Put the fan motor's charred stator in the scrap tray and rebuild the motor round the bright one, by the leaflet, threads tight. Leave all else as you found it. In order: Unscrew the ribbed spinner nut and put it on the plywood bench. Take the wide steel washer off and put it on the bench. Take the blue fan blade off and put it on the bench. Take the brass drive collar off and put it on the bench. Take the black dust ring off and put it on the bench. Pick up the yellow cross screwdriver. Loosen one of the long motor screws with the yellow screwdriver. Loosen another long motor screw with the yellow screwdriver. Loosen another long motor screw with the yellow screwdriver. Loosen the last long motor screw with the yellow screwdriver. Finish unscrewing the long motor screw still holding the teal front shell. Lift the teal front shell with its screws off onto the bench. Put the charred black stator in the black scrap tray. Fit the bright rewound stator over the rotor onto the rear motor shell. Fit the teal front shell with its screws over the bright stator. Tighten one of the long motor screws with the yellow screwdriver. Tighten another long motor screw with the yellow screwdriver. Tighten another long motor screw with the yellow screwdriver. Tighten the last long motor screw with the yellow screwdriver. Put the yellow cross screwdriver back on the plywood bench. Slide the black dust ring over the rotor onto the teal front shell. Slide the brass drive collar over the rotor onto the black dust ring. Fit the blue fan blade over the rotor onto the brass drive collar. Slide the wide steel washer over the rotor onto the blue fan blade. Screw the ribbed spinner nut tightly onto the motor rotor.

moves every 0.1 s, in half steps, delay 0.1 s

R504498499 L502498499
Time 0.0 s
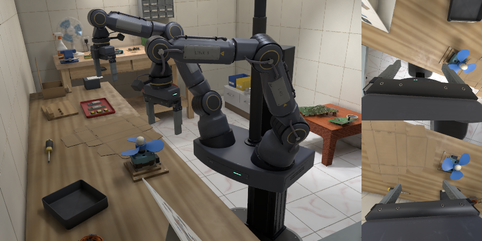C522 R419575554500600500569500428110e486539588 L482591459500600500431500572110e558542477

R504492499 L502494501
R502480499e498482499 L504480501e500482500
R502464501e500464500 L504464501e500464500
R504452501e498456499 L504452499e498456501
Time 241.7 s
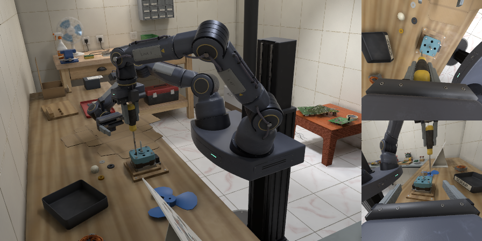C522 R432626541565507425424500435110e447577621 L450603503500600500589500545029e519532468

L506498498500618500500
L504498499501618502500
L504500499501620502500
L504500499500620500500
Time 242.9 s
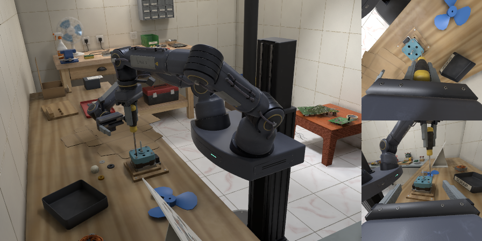C522 R432626541565507425424500434110e447577621 L450604503500600500461500408029e513544456

L502504501500406500500e505488511
L502502501500384500500
L502502499502380499500
L502504499502376499500
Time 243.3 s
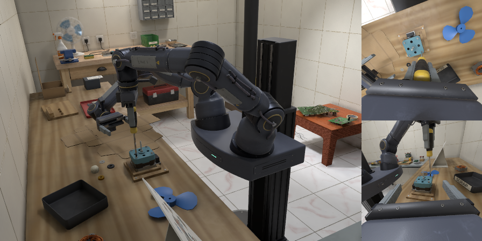C522 R432626541565507425424500434110e447577621 L450605503500600500527500404029e515540459

L502504501500376500500
L502504501499376498500
L500502500499376498500e503486520
L502502499502376499500
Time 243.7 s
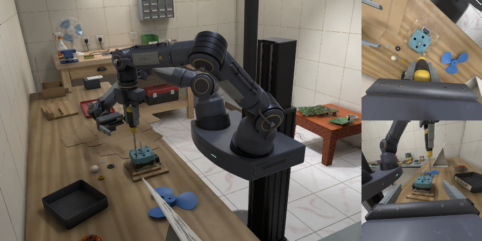C522 R432626541565507425424500434110e447577621 L450605503500600500592500461029e517535464

L502502499500376500500
L502502499500376500500
L501502498500376500500
L501502498502376499500
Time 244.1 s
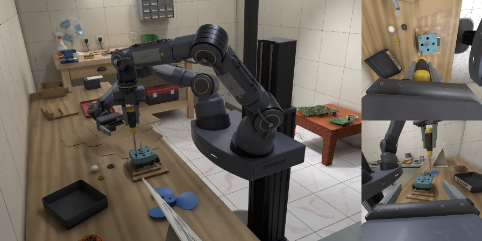C522 R432626541565507425424500434110e447577621 L450605503500600500588500548029e519531469

L501502498502378499500
L504502499500378500500
L504504499500376500500
L503502497500376500500
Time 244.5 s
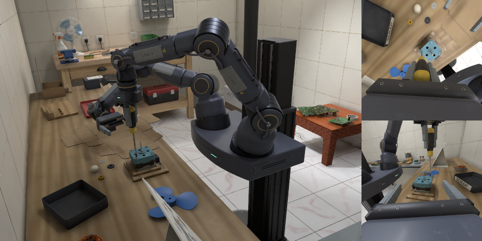C522 R432626541565507425424500434110e447577621 L450605503499600500518500598029e521528475

L503502497502376499500e502494522
L503504497502374499500
L504504499500376500500
L504504499500376500500
